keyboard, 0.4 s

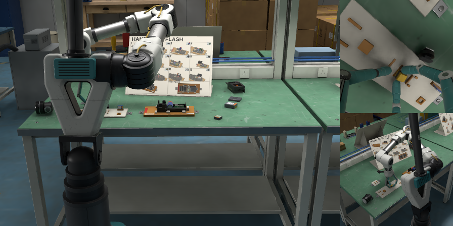R -323 569 1575, 13 99 5, 98 -14 16, 22, tips 0 -17 199, 15 9 200, -15 9 199. Base. Camera 1398, -1 35 94, 100 2 0

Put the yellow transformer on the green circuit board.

> d1 f2
